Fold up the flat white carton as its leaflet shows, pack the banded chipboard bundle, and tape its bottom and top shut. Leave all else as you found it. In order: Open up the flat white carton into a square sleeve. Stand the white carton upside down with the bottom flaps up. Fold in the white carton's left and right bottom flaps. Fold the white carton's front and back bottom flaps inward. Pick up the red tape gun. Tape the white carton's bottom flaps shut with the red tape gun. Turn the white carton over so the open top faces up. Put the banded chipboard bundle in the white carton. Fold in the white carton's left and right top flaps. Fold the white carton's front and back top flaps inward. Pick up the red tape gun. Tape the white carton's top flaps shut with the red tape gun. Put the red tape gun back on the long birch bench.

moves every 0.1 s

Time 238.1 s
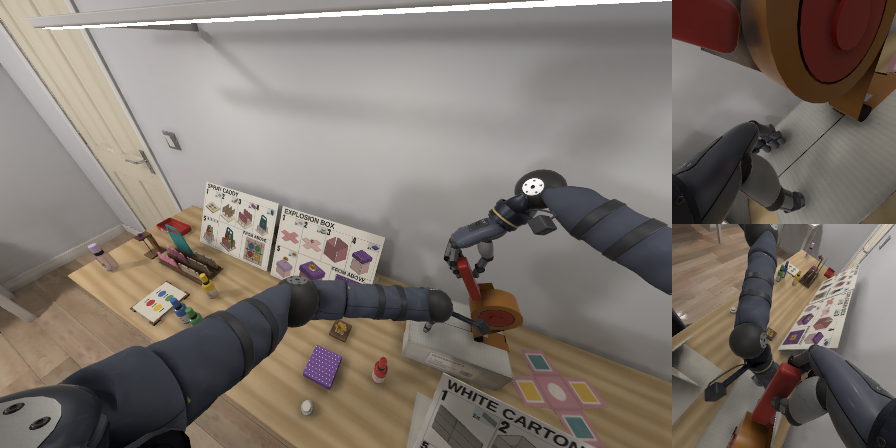C539 R577605336515596476409523535017t514529624i523561625m503561626r488551620l473555609e621560269 L572663340500600500449500414076t515498625i521407625m505407624r488405622l473404607e479598312

hold
L500500500500500500500
L497496496l500501500
L493492490500501500500t500497500i500505500m499506501r500504500l500503501
L490486479501506499500i500506500
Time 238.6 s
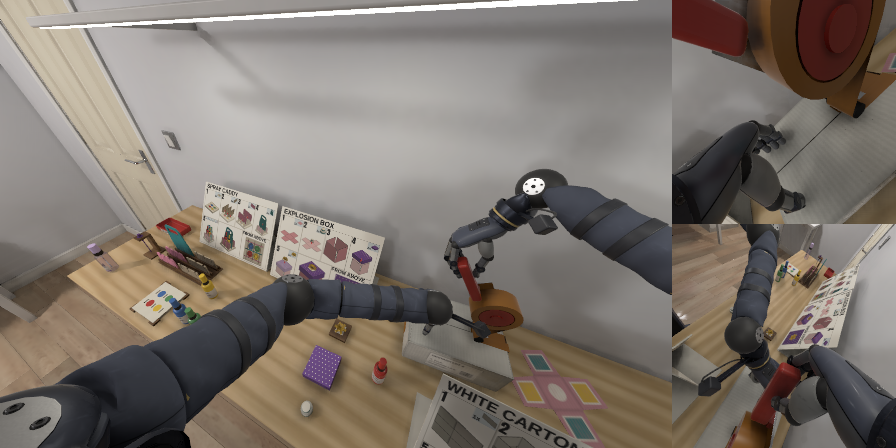C539 R576605335515596476409523535017t515529624i524561625m503561626r489550620l473555609e620560269 L569661336500600500447500415073t515498625i521409625m504409625r488407622l473406607e477598312

L489482469503511498500t500496500i500506500m500505500r500504500l500507502
L488483464503514498500t500496500i500506500m500505500r500505500l500510502e476498510
L489486462503516498500i500506500m500505500l500509501e479497509
L493488465501517499500t500496500i500506500m500505500r500505500l500506500e486496507
L497492470499516501500t500497500i500505500m500505500r500505500l500505500e493494505
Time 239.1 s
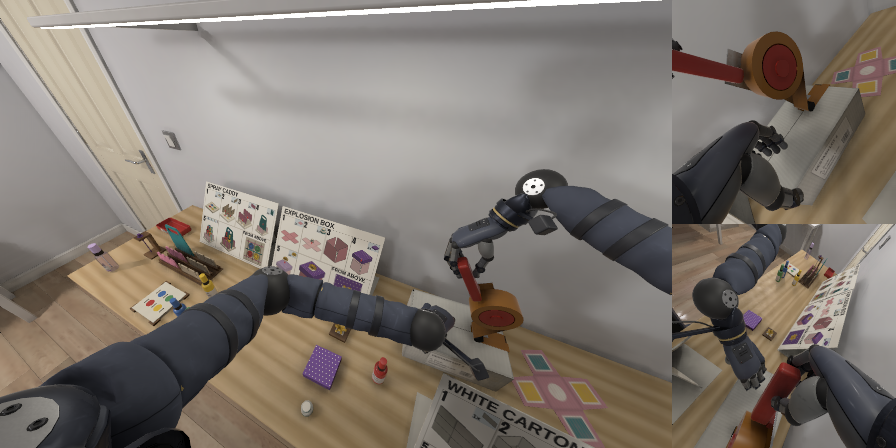C539 R577605335515596476409523535017t515529624i524561625m503561626r489550620l473555609e621560269 L565652317504600504426506433059t515492625i521419625m504417625r488414622l473418609e466598317

L500495478498513502500t500496500i500505500m500505500r500505500l500505500
L501497486498510502500t500496500i500505500m500505500r500505500l500505500
Rt507536484i496479492 L501499494t500496500i500505500m500505500r500505500l500505500
L501500498t500496500i500504500m500505500r500505500l500505500
Lt500496500i500504500m500505500r500505500l500505500
